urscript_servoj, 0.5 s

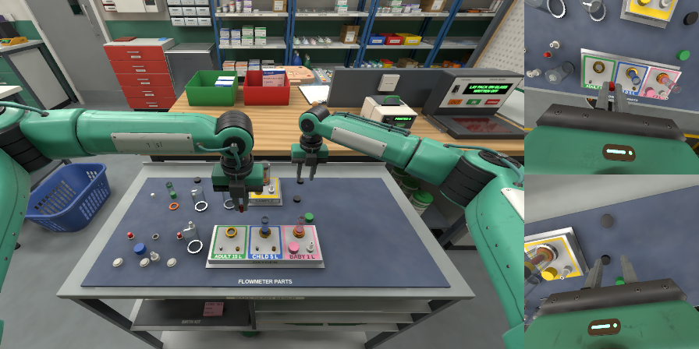R joints 84 28 -86 79 86 -91 51, 680 -149 95, -3 0 -100, -1 -100 0, 34. L joints 100 28 -95 113 -83 87 -95, 487 54 168, 1 0 -100, 0 -100 0, 11. Torso joints 579. Base. Head 0 41. Camera 141 0 578, 75 0 -66, 0 -100 0
servoj([1.4733, 0.4932, -1.4999, 1.3793, 1.5011, -1.5955, 0.8912]) # right
rq_move(176) # right
servoj([1.7389, 0.4860, -1.6527, 1.9807, -1.4497, 1.5129, -1.6604]) # left
rq_move(230) # left
set_torso([0.579])
set_base([0.000, 0.000, 0.0000])
set_head([0.0014, 0.7170])

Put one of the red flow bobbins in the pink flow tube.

servoj([1.4257, 0.3711, -1.5161, 1.0769, 1.4589, -1.5223, 0.7135]) # right
servoj([1.7567, 0.1781, -1.6157, 1.7651, -1.4094, 1.5251, -1.5669]) # left
rq_move(236) # left
set_torso([0.578])
set_base([0.000, 0.000, -0.0002])
